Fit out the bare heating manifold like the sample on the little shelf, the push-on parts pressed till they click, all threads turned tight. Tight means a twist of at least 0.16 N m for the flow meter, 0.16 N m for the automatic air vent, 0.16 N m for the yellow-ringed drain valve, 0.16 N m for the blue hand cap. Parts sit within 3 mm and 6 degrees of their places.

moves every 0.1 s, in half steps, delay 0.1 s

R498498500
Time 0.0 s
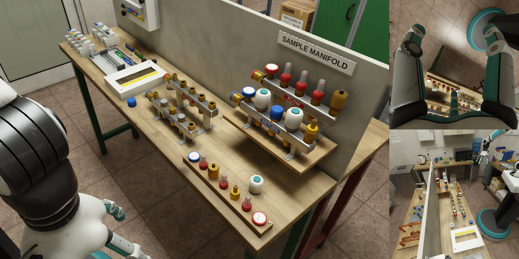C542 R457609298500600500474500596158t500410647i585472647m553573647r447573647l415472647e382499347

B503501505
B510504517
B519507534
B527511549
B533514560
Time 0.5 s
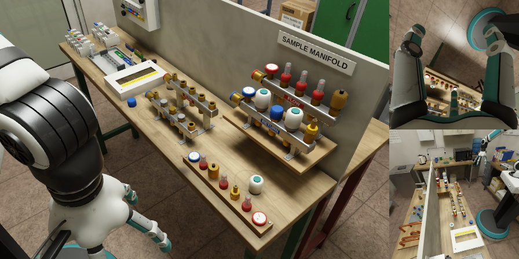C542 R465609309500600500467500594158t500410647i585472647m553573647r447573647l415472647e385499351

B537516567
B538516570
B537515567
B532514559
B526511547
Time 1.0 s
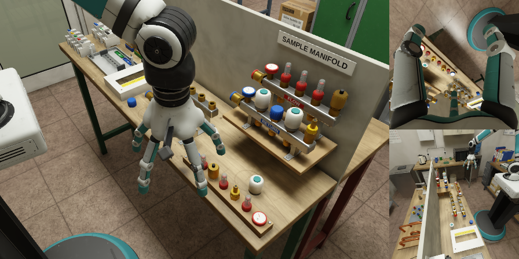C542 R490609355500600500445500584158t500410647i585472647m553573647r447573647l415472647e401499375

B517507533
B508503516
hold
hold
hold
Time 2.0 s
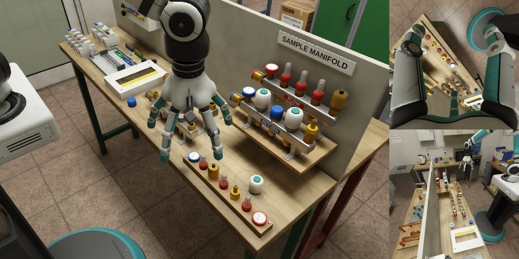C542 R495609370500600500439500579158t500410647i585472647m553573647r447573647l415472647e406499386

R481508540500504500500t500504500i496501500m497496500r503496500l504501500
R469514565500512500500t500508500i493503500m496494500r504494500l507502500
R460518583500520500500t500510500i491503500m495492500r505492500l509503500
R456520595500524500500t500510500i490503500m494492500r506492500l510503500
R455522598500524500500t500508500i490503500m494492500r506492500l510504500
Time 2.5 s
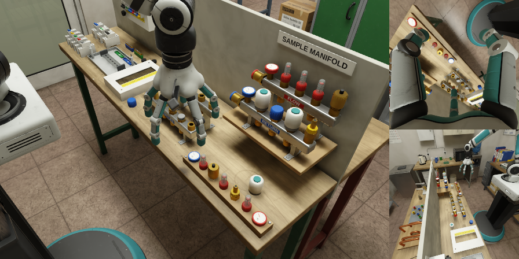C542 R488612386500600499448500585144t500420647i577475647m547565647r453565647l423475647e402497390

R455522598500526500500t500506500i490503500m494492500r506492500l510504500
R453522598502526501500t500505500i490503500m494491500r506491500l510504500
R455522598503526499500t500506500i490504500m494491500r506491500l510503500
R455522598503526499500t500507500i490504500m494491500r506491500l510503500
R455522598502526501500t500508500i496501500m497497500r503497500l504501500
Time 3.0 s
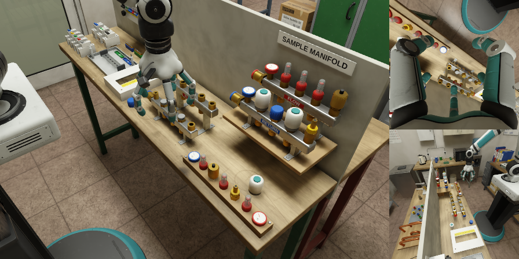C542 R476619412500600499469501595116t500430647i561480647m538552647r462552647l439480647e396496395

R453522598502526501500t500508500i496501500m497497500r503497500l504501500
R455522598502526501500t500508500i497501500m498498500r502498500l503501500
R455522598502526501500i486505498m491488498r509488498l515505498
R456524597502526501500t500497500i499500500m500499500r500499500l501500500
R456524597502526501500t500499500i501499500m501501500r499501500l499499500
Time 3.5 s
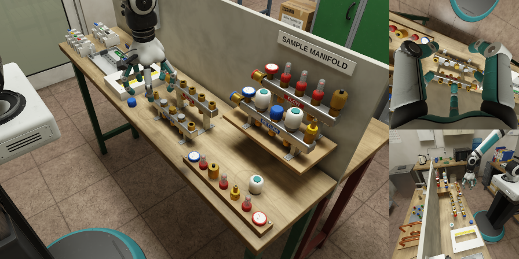C542 R464625439500600499493501600094t500441647i551484646m531543646r469543646l450484646e395496401

R457522599502526501500t500503499i501500500m501501500r499501500l499499500
R457522599502526501500t500503500i502499500m501502500r499502500l498499500
R455522598502526501500t500502500l498500500
R456522597502524501500
R459520594503522499500
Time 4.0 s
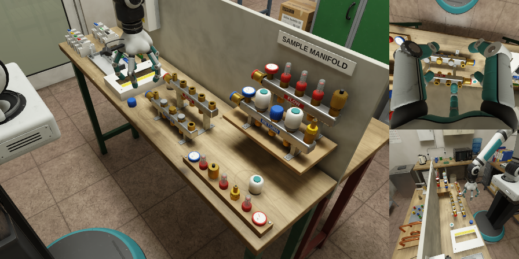C542 R452631465500600499517501599099t500442647i554482647m534546647r466546647l446482647e399499412

R462518586502520501500i501500500
R469514565502514501500
R480510544
R489504524
R495500509
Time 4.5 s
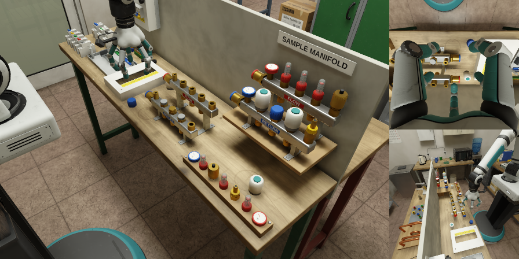C542 R443636484500600499529501596099t500442647i555482647m534547647r466547647l445482647e400503423

R499498502
hold
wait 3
R500498496
R500498494
R500496494
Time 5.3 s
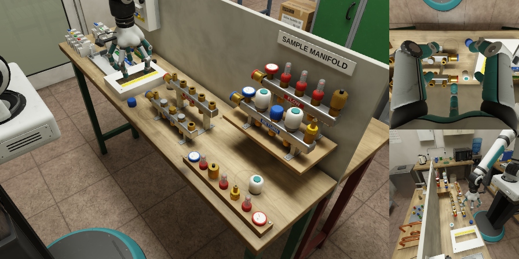C542 R443636485500600500529500596099t500442647i555482647m534547647r466547647l445482647e400503424

hold
hold
hold
R496514500502492501500t500504500i497501500m498497500r502497500l503501500
R490530505504480501500t500507500i493502500m496494500r504494500l507502500
R486542510504470501500t500510500i490503500m494492500r506492500l510503500
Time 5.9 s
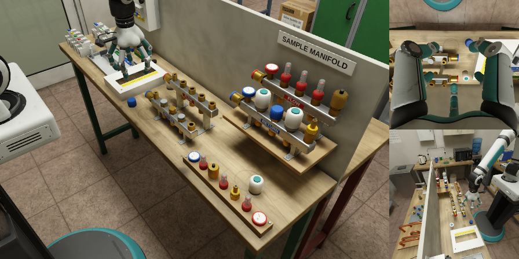C542 R443636485500600500527500596098t500443647i555482647m534546647r466546647l445482647e401503424

R485544512506466500500t500511500i489504500m493491500r507491500l511503500
R484544513506462500500t500511500i489504500m493490500r507490500l511504500
R484542513506462500500t500511500i489504500m493490500r507490500l511504500
R482542515507462498500t500511500i489504500m493490500r507490500l511504500
R481540516509462499500t500511500i489504500m493491500r507491500l511503500
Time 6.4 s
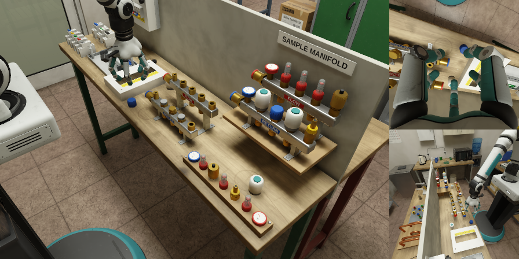C542 R439648489498600504496496600066t500459647i540487647m524534647r476534647l460487647e404508431

R478538520509462499500t500509497i489503496m493491496r507491496l511503496
R478536520507462498500t500501500i499500500m499499500r501499500l501500500
R482540513507462498500t500501500i499500500m499499500r501499500l501500500
R490546505507462498500t500506499i492503498m495493498r505493498l508503498
R496548500508462496500t500518492i476508488m486480488r514480488l524508488
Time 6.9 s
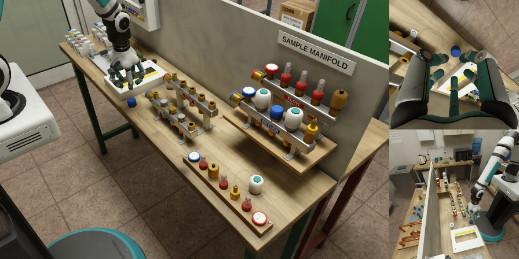C542 R434659494497599510461490592046t500469646i530490646m518525646r482525646l470490646e406513439

R500548500508464496500t500499501i500500501m501501501r499501501l500500501
R500546500508470496500
R497542501505478498500
R497528501503488499500
R498514499
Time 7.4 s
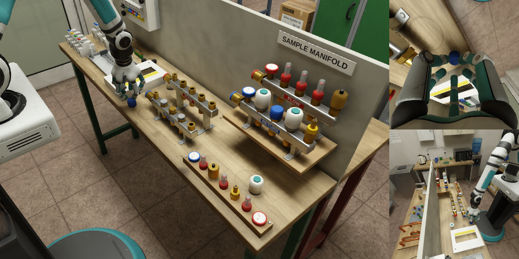C542 R433671495496599514437486577038t500472646i525492645m515521645r485521645l475492645e411520445

hold
hold
R501498498
hold
hold
hold
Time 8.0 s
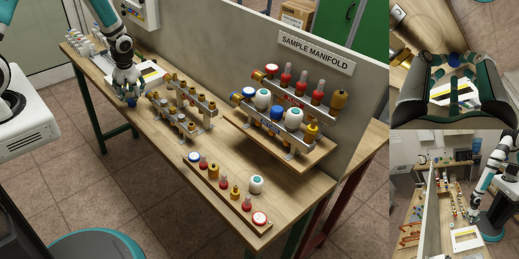C542 R433675496496599515435486575044t500470647i528491647m518524647r482524647l472491647e411522447

R497512501
R496524505
R495532507
R498532506
R499526504
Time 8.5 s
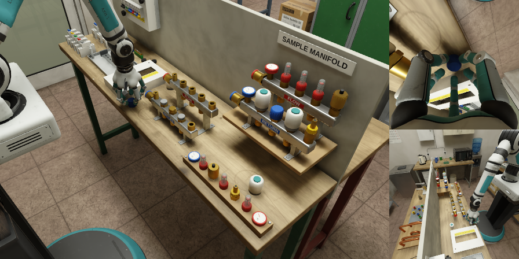C542 R432680497496599514435486575044t500470647i528491647m518524647r482524647l472491647e412525450

R498516499
R499506497
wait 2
Rt500503500i498500500m499499500r501499500l501500500
R498498495500498500500t500506500i495501500m497496500r503496500l505501500
hold
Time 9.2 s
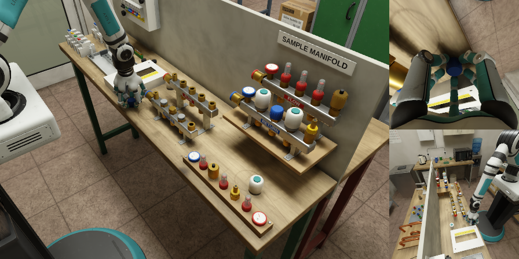C542 R432683498496599515435486575044t500470647i528491647m518524647r482524647l472491647e414529452

R498498495501498498500t500506500i495502500m497496500r503496500l505502500
R500498496503498499500i495502500m497496500r503496500l505502500
R500494496502498501500t500503499i497501499m498497499r502497499l503501499
R503478493500498500500t500505497i493502496m496494496r505493496l507502496
R504458489t500508495i489504494m493491494r507489493l511504494
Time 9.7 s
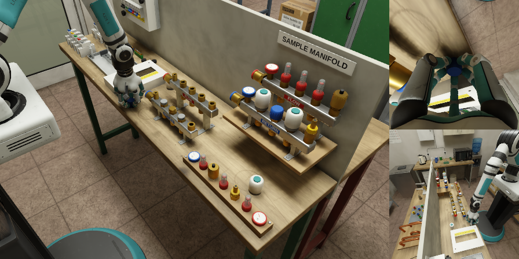C542 R432683497496599515433486573032t500477647i522493647m514520647r485521647l477492647e413528452

R508434478500490500500l511504494
R516422463498478499500t500508496
R530424449498470499500i489504494m494491495r507490494l511504494
R540434438498464499500t500510495i487504493m492489494r508488493l513505493
R552446436498462499500t500511495i485505492m491488493r509487492l514506492
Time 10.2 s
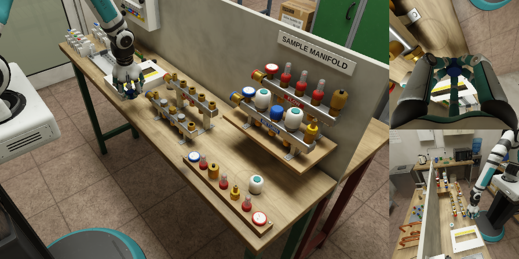C542 R436667490495599514424487563030t500478646i521493646m513519646r486519646l479492646e411516440

R560456437496462499500t500511494m491487492r509486492l515506492
R566464437496462499500
R571468441498460499500i485505491
R576472445498460499500
R582478447497462497500
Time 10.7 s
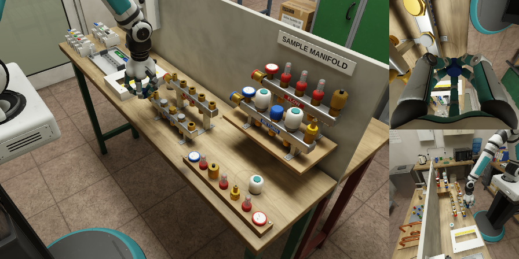C542 R452656474491599510406488533029t500478646i521493646m513518646r487519646l479492646e415511427

R584486452499462497500
R584492459500464500500
R572506467500470500500
R553518479498480499500
R526520488499490497500
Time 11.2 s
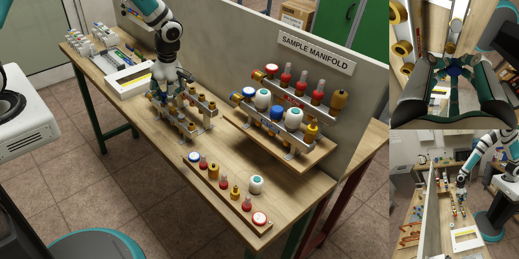C542 R474653463489599506401489500029t500478646i521493645m513518645r486519646l479492646e425514422

R506514496t500507497i490503496m494492496r506490495l510504495
R499506497
R498502499i490503495
Rm494492495
hold
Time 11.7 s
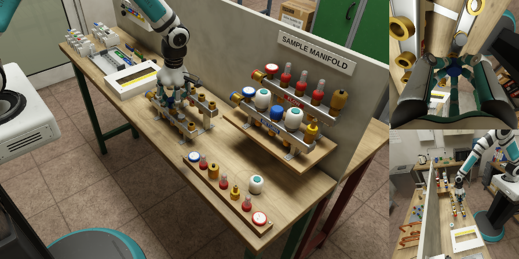C542 R477657462490599505401490496030t500478646i521493646m513519646r486519646l479492646e428517423

hold
hold
hold
R498498499
hold
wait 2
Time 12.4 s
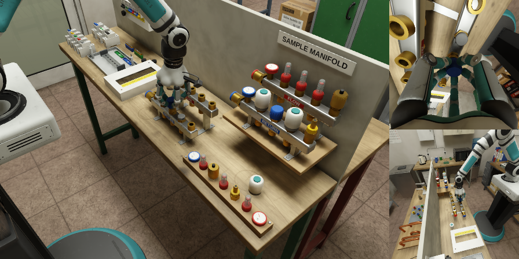C542 R477657462490599505401490496030t500478646i521493646m513519646r486519646l479492646e428517423

R499508497
R498518499
R498522499
R499520497
R499512497
Rt500509496i489503494r506489494l511506494
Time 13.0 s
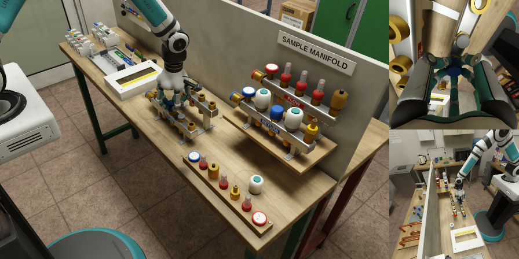C542 R477661462490599505401490496030t500477646i521493646m513518645r486519646l478492646e430519425

Rt500510495i488504494m494490495r507487493l513506493
Rt500511494i486504492m493489493r508486492l515507492
Rt500509496i489504494m494491495r506489494l512505494
Rt500503499i496501499m498497499r502496499l504502499
R497502497500498500500t500499500i501500500m500501500r500501500l499500500
Rm500501500
R497502497499498502500t500499500i501500500m501501500r499501500l499500500
R497502497499496502500t500499500l499500500
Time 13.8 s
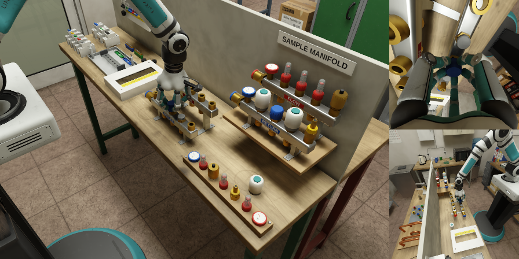C542 R477661462490599505401490496032t500476646i522492646m513519645r486520646l477491646e430519425

R497500497499496497500t500497500i503499500m502502500r498502500l497499500
R497496497496498488500t500496500i504498500m502503500r498503500l496499500
R496490499492494480500i503499500m501502500r499502500
R496490499494462483500t500498500m501501500r499501500
R498496499498434493500t500499500i502500500m501501500
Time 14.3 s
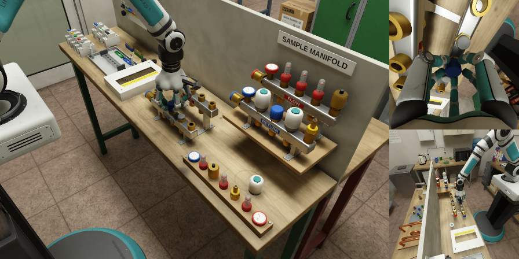C542 R477661462497600502400497492039t500472646i526491646m515522645r484523646l473490646e427518426

R501498498500448500500t500499500i502500501m502502501r499501500l499501500
R501498498500480500500
hold
hold
Rt500501500i499500500m500499500r500499500l501500500
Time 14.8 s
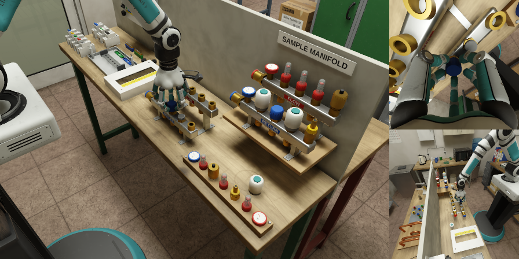C542 R477661462500600500408500460042t500471646i528491647m517524646r483524646l472491646e426517426

R501498496500502500500t500504500i495502500m498497500r502497500l504501500
hold
R499500497500510500500t500504500i495502500m497497500r502497500
R499500497500546500500t500504500i496501500m497497500r502497500l504501500
R499498497500584500500t500504500m497496500r502497500
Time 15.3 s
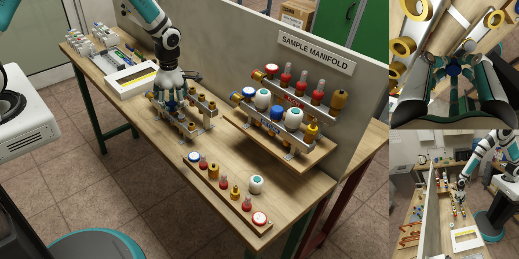C542 R477661462500600500405500467035t500475646i523493647m515521646r485521646l475492646e426517426

R499498497500604500500t500501500m500499500r500500501l501500500
R499498497500608500500t500504498i493503497m497496498r503496498l506501497
R499498497500608500500t500508496i488505493m494491494r506491494l512502494
R499498497500608500500t500510494i485506491m491488492r508487492l515503492
R499498497501608498500t500509495i486505492m492489493r508488493
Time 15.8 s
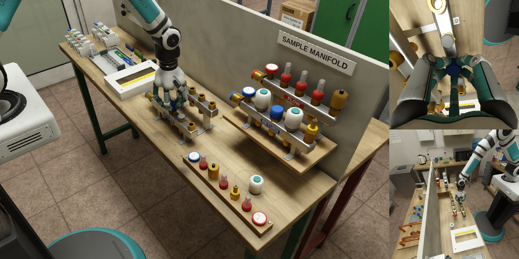C542 R477661462500600500418500557030t500477646i520493646m513518646r486519646l477493646e426517426

R500498496501608498500i487505493
R500496496500608500500
R501496496500610500500
R501496496500610500500l514502493
R500496496500608500500
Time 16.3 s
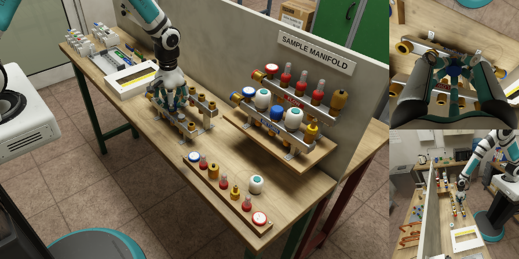C542 R477661462500600500504500600029t500478645i520493646m513518646r487519646l477494646e426517426

R500496496500608500500
R500496496500608500500
R500496494500608500500
R500496494500608500500
R500496494500608500500
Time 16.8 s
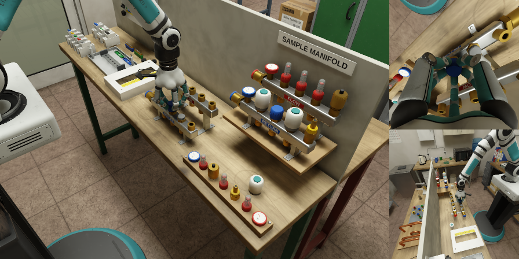C542 R477661463500600500586500552029t500478645i521493646m513518646r487519646l477494645e426517426

R500496494500608500500
R498496493500608500500i486506493m491490494r506488494l514501494
R498496493500610500500
R498496493500610500500
R498498495500608500500
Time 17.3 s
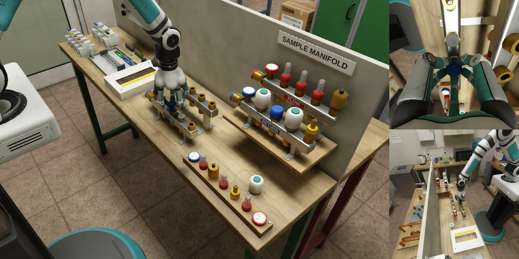C542 R477661463500600500590500456029t500477646i521493646m513518646r487519646l478493646e426517426

R498498495500608500500
R498496495500608500500
R498498495500608500500
R498498495499608502500
R498496495499608502500
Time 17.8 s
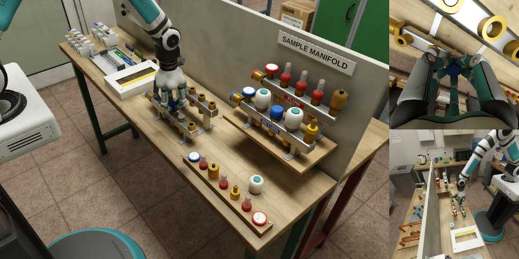C542 R477661462500600500513500401029t500477646i521493646m513518646r487518646l477493646e426517426

R498498495500608500500
R497498497500608500500
R497496497500582500500
R497496497500540500500
hold
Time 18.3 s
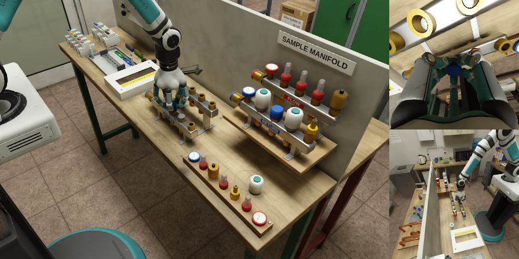C542 R477661462500600500434500425029t500477646i521493646m512518646r486518646l477492646e427517426

hold
R497496497500498500500t500506497i491505495m495494496r505493496l510501495
R497496497500496500500t500502499i497501499m498498499r501498499l503500499
Rt500499500i501500500m500501500r500501500l499500500
R499498497500490500500r500501500
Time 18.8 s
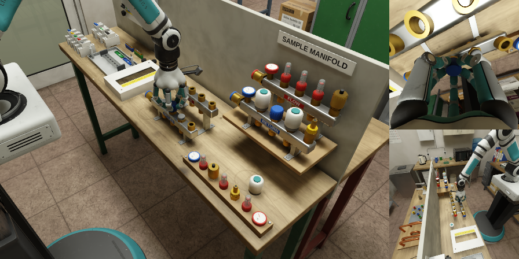C542 R477661462500600500433500425030t500476646i521493647m513518646r486518646l477492646e426517426

R499498497500454500500m501501500r500501500
R499498497500414500500t500500499i501500500r499501500l499500500
R499498497500394500500t500497500i503499500m502502500r498503500l497499500
R499498497500392500500
R499498497500392500500i503498499l498500500
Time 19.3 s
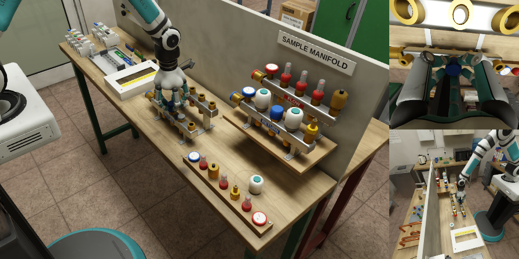C542 R477661462500600500489500401036t500473646i524492647m514520646r484521646l474491646e426517426

R499498497500392500500m501502500
R501498498500392500500i503499500m502502500r499501500
R501498498500392500500t500499500r499501500l499500500
R499498497500392500500r499502500
R499498497500392500500m501501500
